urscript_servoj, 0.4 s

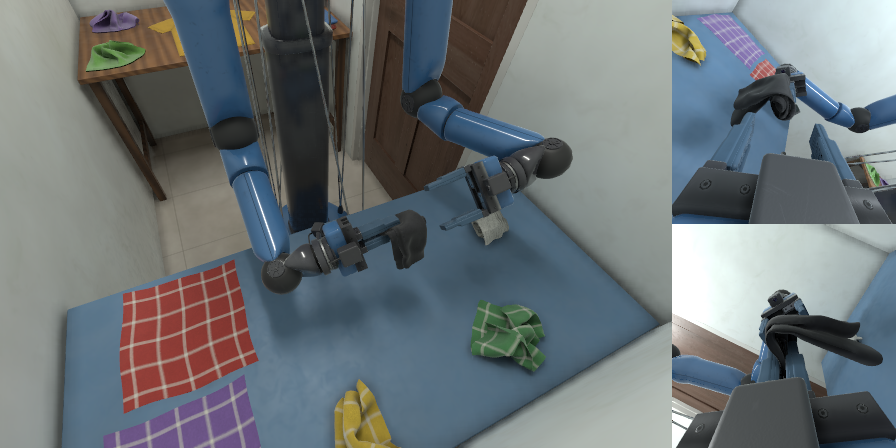R joints -2 1 78 104 -90 -44, 434 13 958, 2 97 23, 55 19 -81, 10. L joints 17 3 99 79 -110 -44, 435 107 979, -2 -97 -25, -79 -14 59, 69. Torso joints 699. Base. Camera 736 -228 1444, -56 23 -79, 36 93 2
servoj([-0.0327, 0.0224, 1.3621, 1.8116, -1.5654, -0.7716]) # right
rq_move(227) # right
servoj([0.2911, 0.0533, 1.7352, 1.3770, -1.9189, -0.7698]) # left
rq_move(68) # left
set_torso([0.699])
set_base([0.000, 0.000, 0.0000])

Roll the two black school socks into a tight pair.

servoj([-0.0377, 0.0227, 1.3341, 1.8200, -1.5658, -0.9532]) # right
rq_move(240) # right
servoj([0.2962, 0.0498, 1.7220, 1.3655, -1.9222, -0.5068]) # left
set_base([0.000, 0.000, 0.0001])
